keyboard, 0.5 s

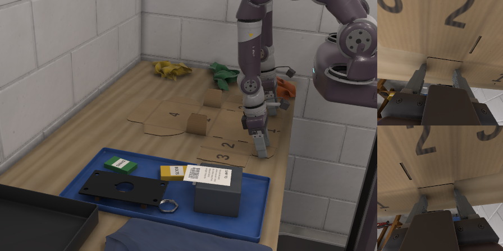R 356 658 1540, 28 95 -12, 27 4 96, 64. L 272 658 1225, 31 95 -3, 26 -5 96, 63. Base. Camera 1476, 2 44 90, 100 -6 0

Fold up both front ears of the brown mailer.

R> a3 r36 s11 x4 L> d3 r37 w10 x3
